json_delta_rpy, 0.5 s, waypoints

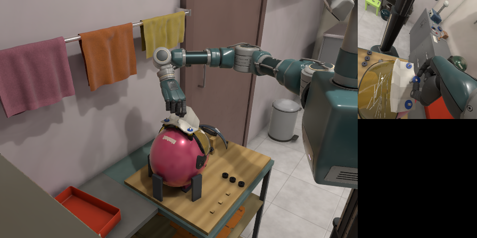R 497 -298 1106, 1 0 -100, -61 79 0, 7, tips 18 32 106, 18 63 108, 6 44 64, -10 41 58, -22 41 52. Base. Camera 308 642 1639, 17 -85 -50, -98 -19 0

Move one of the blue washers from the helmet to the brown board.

{"arm": {"position": {"x": -24.9, "y": 10.4, "z": 15.9}, "rotation": {"roll": 0.1, "pitch": 0.2, "yaw": -4.4}, "grip": 0.00, "thumb": {"thumb_x": 0.2, "thumb_y": 2.7, "thumb_z": -1.3}, "index": {"index_x": 0.6, "index_y": -3.2, "index_z": -1.6}, "middle": {"middle_x": 0.0, "middle_y": 0.1, "middle_z": 0.0}, "ring": {"ring_x": -0.2, "ring_y": 0.2, "ring_z": -0.1}, "little": {"little_x": 0.6, "little_y": -0.8, "little_z": 0.5}}, "base": {"forward": -0.1, "left": -0.1, "turn_left": 0.0}}
